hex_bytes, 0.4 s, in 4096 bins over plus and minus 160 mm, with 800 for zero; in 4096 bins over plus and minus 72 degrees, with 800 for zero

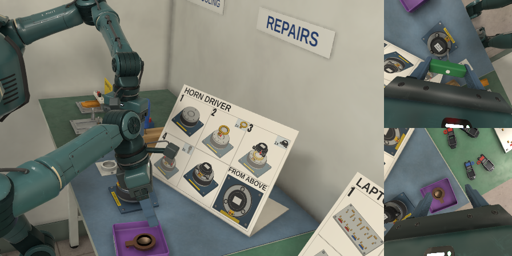R -38 560 768, 34 94 -1, 10 -4 -99, 80. L -137 528 1038, 0 100 0, -91 0 41, 75. Base. Camera 707, 4 42 91, 100 -9 0

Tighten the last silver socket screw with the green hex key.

80080080080080080045882080F7F3800800800676800800800
